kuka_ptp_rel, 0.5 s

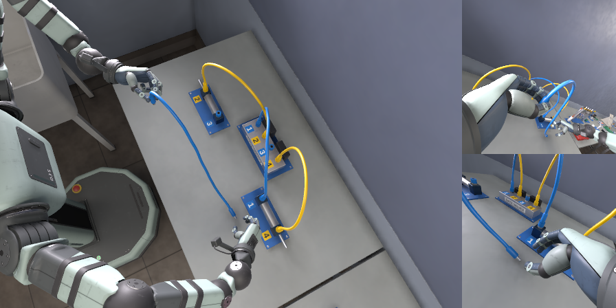R joints 124 43 -6 77 -35 -29 -23, 556 -360 55, -8 49 -87, 98 19 1, 29, tips 13 18 104, 20 60 105, 5 61 105, -8 34 56. L joints 148 30 11 136 -51 28 12, 455 18 314, 8 -100 -3, -100 -8 -1, 8, tips 13 -30 104, 20 -51 105, 5 -50 105, -8 -36 47. Torso joints 659. Base. Camera 452 -400 1009, 17 26 -95, 91 -42 5

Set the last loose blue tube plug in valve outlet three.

R: PTP_REL {A1 -1.59, A2 -3.88, A3 0.99, A4 8.63, A5 1.87, A6 10.89, A7 -1.77}
R: GRIP(29.8)
L: PTP_REL {A1 0.00, A2 -0.09, A3 0.08, A4 0.03, A5 0.03, A6 0.11, A7 0.03}
L: GRIP(0.0)
